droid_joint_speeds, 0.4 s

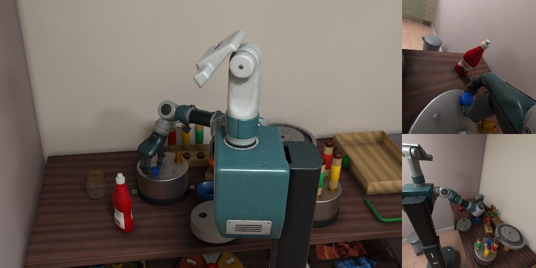R joints -31 56 38 85 97 -79 -76, 323 -518 955, 0 0 -100, 66 75 0, 27, tips 14 25 124, 24 67 125, 6 67 125, -9 41 58, -21 40 52. Torso joints 827. Base. Camera 128 1001 2010, 1 -86 -51, -100 -2 1

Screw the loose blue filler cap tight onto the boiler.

[-0.29, -0.49, 0.24, 0.78, -1.22, 0.74, 2.23, 0.87, 0.000, 0.000, 0.000, 0.000, 0.000, 0.000, 0.000, 0.000, 0.000, -0.002, 0.002, -0.002, -0.001, 0.002, -0.002, 0.000, 0.000, 0.000, 0.000]
